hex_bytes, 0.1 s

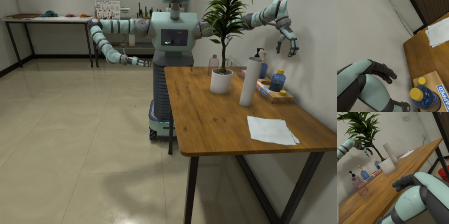R -127 376 1271, 86 20 46, 47 0 -88, 81, tips 13 -8 104, 17 86 105, 4 86 105. L 546 236 992, 0 100 0, -48 0 88, 50, tips 13 -9 104, 20 -71 105, 5 -71 105. Base. Camera 1180, 1 49 87, 100 -2 0

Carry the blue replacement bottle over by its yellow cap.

8008008008008008000008008008008008008008008008007FC7CF894800800800605800800800800800800800800800800800800
